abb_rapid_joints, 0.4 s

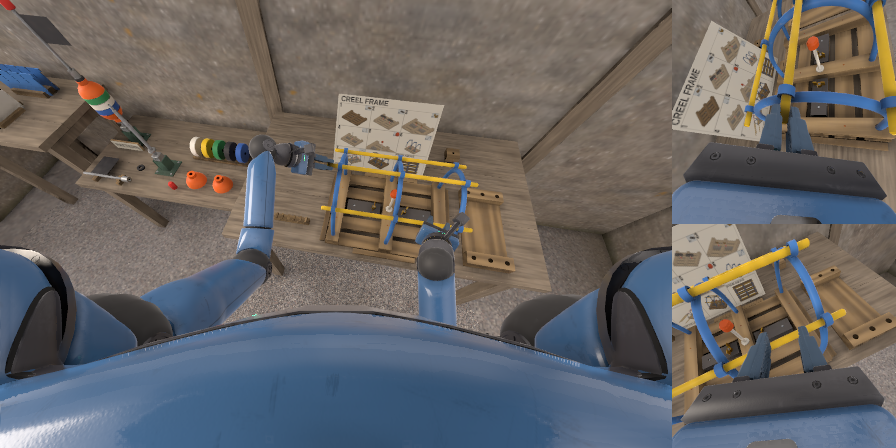R joints 0 -29 140 -26 -62 -151, 409 -302 252, 72 -38 -57, -47 -88 0, 40. L joints -2 23 89 50 -87 76, 624 27 269, 27 -77 -58, -81 14 -57, 13. Torso joints 728. Base. Head 0 63. Camera 93 0 874, 45 0 -89, 0 -100 0
T_ROB_R: MoveAbsJ [0.1,-28.7,140.5,-25.5,-62.5,-150.7], vmax, fine, tool0;
T_ROB_R: g_MoveTo 40.0;
T_ROB_L: MoveAbsJ [-2.1,23.0,89.2,49.5,-86.8,76.0], vmax, fine, tool0;
T_ROB_L: g_MoveTo 12.7;
Set_torso [728.0];
Set_base [0.0,0.0,0.0];
Set_head [0.1,63.0];

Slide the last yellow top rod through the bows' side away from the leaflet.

T_ROB_L: MoveAbsJ [-3.0,22.9,89.3,49.1,-86.2,76.7], vmax, fine, tool0;
T_ROB_L: g_MoveTo 0.0;
Set_head [0.0,63.0];
